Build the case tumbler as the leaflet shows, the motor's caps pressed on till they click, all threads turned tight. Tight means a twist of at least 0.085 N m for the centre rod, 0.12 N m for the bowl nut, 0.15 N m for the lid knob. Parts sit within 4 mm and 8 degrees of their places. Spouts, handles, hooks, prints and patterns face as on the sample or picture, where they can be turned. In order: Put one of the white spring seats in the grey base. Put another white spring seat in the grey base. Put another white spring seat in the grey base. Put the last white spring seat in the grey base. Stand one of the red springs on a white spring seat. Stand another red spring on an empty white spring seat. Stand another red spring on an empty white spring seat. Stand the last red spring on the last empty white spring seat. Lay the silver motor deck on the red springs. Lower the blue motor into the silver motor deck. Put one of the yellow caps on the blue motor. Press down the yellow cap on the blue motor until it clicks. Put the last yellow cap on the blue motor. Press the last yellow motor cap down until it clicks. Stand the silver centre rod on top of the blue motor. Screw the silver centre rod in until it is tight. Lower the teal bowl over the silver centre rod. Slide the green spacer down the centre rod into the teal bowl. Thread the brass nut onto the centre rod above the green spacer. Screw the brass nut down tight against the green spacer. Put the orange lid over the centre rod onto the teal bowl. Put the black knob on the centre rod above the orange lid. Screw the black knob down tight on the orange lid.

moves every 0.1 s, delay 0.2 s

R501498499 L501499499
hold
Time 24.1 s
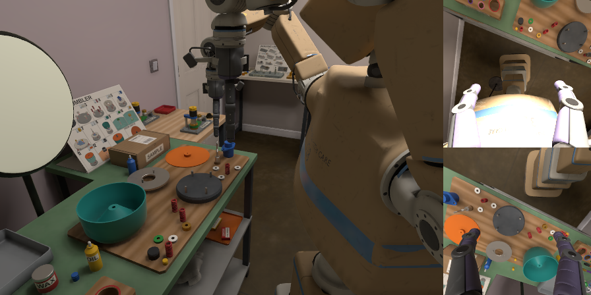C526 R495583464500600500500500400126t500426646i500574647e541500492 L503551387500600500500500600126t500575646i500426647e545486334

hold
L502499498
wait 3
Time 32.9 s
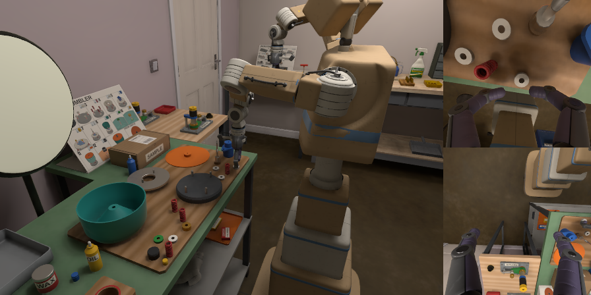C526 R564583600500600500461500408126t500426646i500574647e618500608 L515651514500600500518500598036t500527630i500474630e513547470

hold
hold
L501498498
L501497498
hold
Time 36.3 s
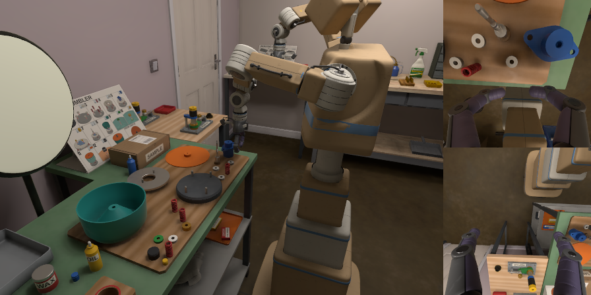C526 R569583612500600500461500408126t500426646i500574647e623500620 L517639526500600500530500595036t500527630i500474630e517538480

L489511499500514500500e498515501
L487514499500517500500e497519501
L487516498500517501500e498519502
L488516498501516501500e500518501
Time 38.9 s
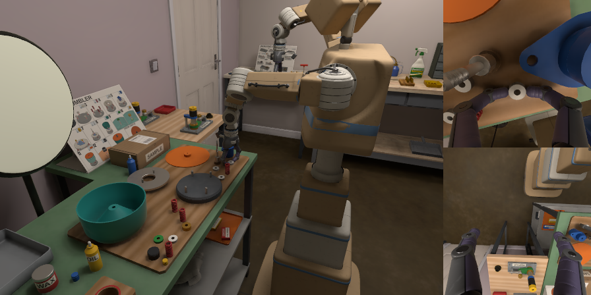C526 R570583612500600500461500408126t500426646i500574647e623500620 L508657527500600500565500576025t500522630i500480630e517556482

L501495499t500494498i500507497
L501489499t500493498i500508497
L499478495
L496467490i500508497
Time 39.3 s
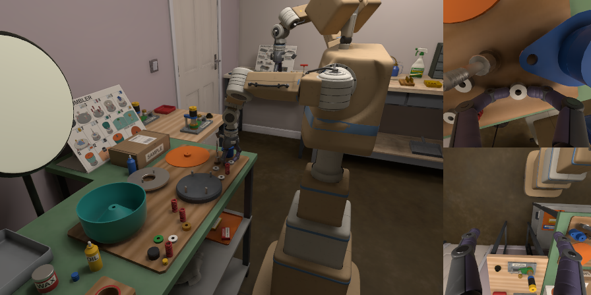C526 R570583612500600500461500408126t500426646i500574647e623500620 L508656527500600500566500576023t500522629i500482630e517554481

L490467480500499499500
L484476467499497499500
L479486458
L477492455500498500500
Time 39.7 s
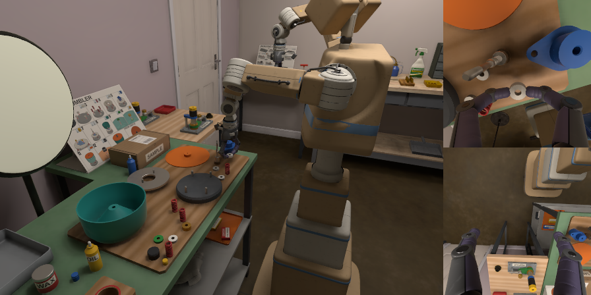C526 R570583612500600500461500408126t500426646i500574647e623500620 L505644521500600500565500576022t500521630i500482630e511544472

L477495456500497500500
L478496456500497500500
L480496461500498500500
L483497467500498500500
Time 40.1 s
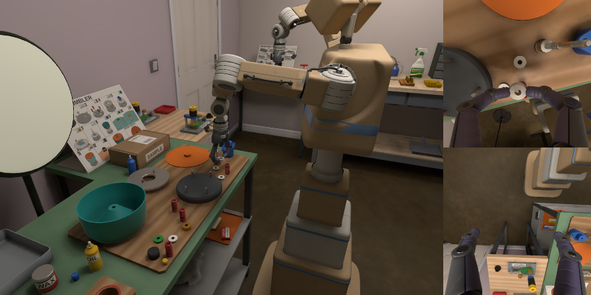C526 R569583612500600500461500408126t500426646i500574647e624500620 L494641502500600500561500579022t500521630i500482630e505541455

L488498474499498500500
L493498483
L496498491
hold
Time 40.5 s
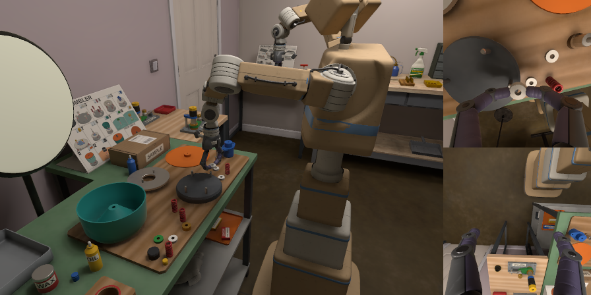C526 R569583612500600500461500408126t500426646i500574647e624500620 L487640489500600500559500581022t500521630i500482630e504540446

hold
L501499499
hold
L501501498
L501506498
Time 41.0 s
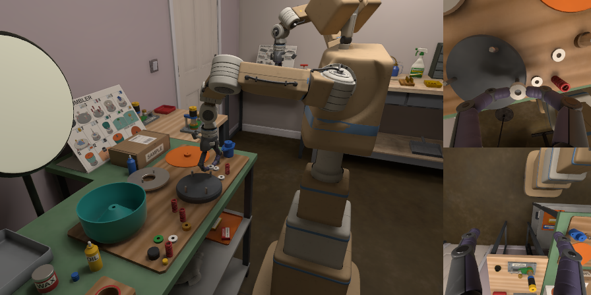C526 R569583612500600500461500408126t500426646i500574647e624500620 L487640488500600500559500581022t500521630i500482630e504540445

L500509498
L500509499
L501510499
L501513499
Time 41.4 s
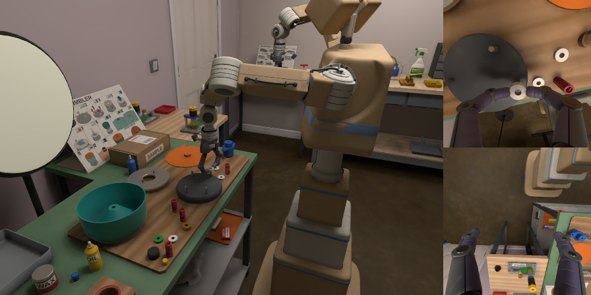C526 R569583612500600500461500408126t500426646i500574647e624500620 L486643487500600500559500581022t500521630i500482630e503542446

L501514499
L501509499
L501505499
hold
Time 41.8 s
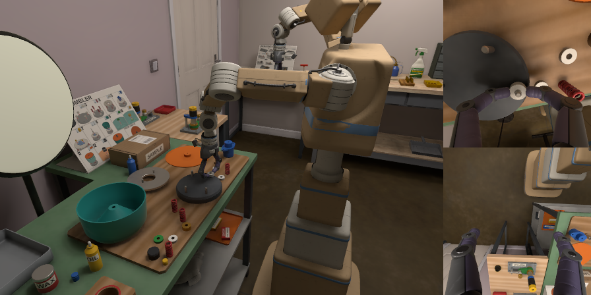C526 R569583612500600500461500408126t500426646i500574647e624500620 L486649488500600500559500581022t500521630i500482630e503546447

hold
hold
Lt500498499i500504498
Lt500500499i500501500
Lt500502500i500498500
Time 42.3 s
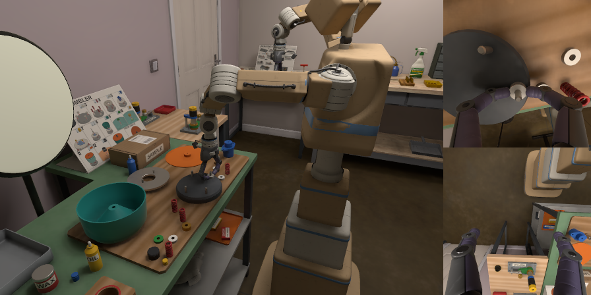C526 R570583612500600500461500408126t500426646i500574647e624500620 L486650488500600500559500581022t500521630i500482630e503547447

L501497499t500501500i500499500
L501491499t500502500i500497500
L502483502t500504500i500494500
L504477514500501500500t500505500i500493500
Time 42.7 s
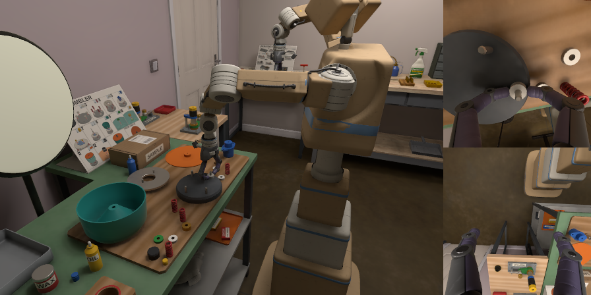C526 R569583612500600500461500408126t500426646i500574647e624500620 L486649488500600500559500581026t500523630i500481630e503546447

L506476528500503500500t500503500
L508489540500503499500
L509505545500503500500
L508516540500503500500
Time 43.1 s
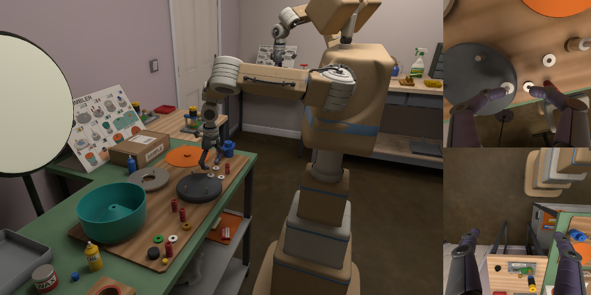C526 R570583612500600500461500408126t500426646i500574647e624500620 L488641499500600500562500579036t500527630i500474631e505542455

L506520528
L505517517501501500500
L503511508501501501500
L501505503
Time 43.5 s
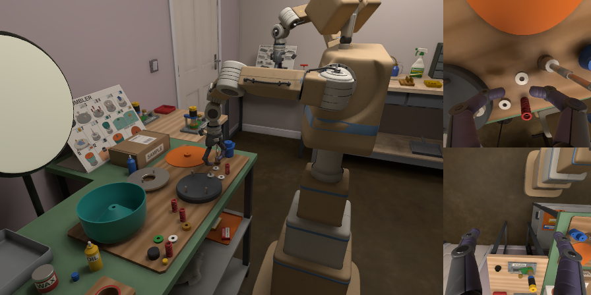C526 R569583613500600500461500408126t500426646i500574647e624500620 L491649513501600499564500577037t500527630i500474631e510549470

hold
hold
hold
L501503498
L501508498
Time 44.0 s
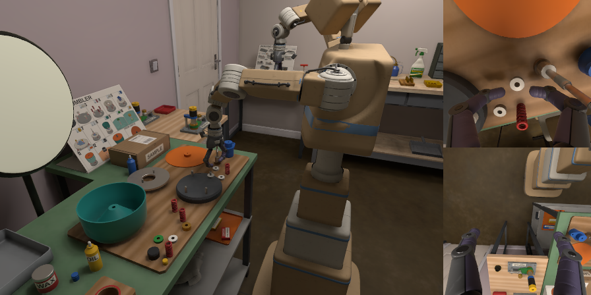C526 R570583612500600500461500408126t500426646i500574647e624500620 L491651514500600500564500577037t500527630i500474631e510551471

L501511498
L501511498
L501509499
L501506499t500494500i500505500
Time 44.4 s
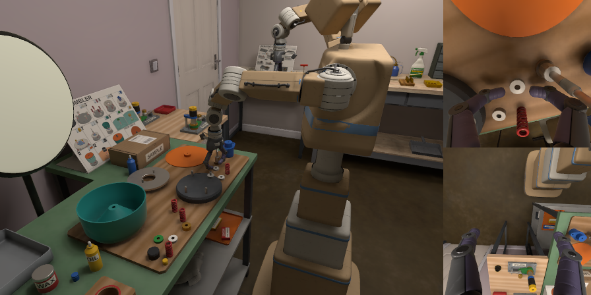C526 R570583612500600500461500408126t500426646i500574647e624500620 L491655514500600500564500577037t500527630i500474631e511554472

hold
Li500505500
L501499499500501500500t500498500i500505500
Lt500499500i500505500
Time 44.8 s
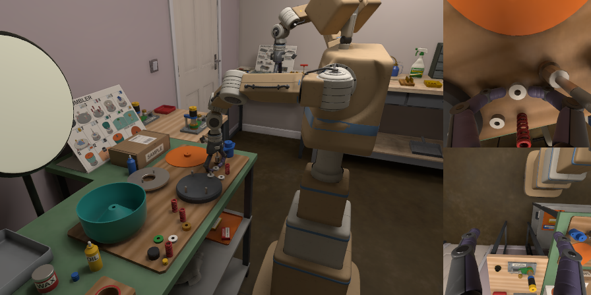C526 R570583612500600500461500408126t500426646i500574647e624500620 L491657514500600500564500577028t500522630i500477630e511556472

Lt500498500i500505500
Lt500502500i500501500
Lt500500499i500503498
L502498498t500497498i500506497
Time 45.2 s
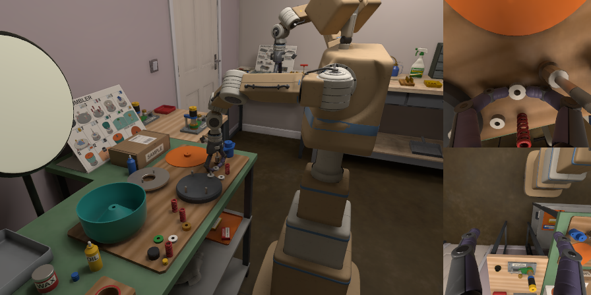C526 R570583612500600500461500408126t500426646i500574647e624500620 L491657514500600500565500576024t500521630i500480631e511556473

L501491498i500507497
L501481498t500494498i500507497
L501467498i500507498
L500455498
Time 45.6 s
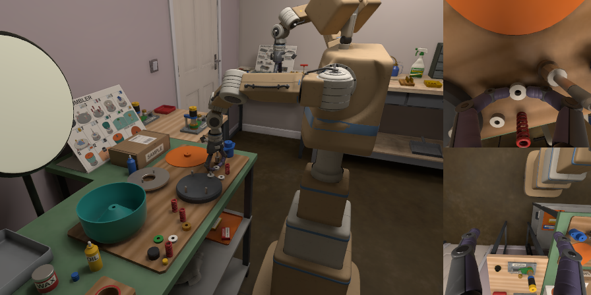C526 R570583612500600500461500408126t500426646i500574647e624500620 L491655514500600500565500576022t500521629i500482629e511553471

L498452495500498500500
L495457492500495500500
L490474487500489499500
L485491482500484499500
